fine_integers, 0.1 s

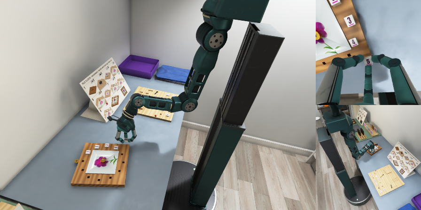R 401 170 77, 0 -1 -100, -57 -82 1, 21, tips 0 -22 152, 15 9 152, -15 8 152. Base. Camera 148 841 857, 12 -79 -60, -97 -21 9
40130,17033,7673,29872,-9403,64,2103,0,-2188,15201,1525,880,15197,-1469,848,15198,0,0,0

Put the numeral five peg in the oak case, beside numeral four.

40250,22183,6866,30109,-8903,14,595,0,-1368,14840,523,380,14751,-649,337,14814,3,2,1
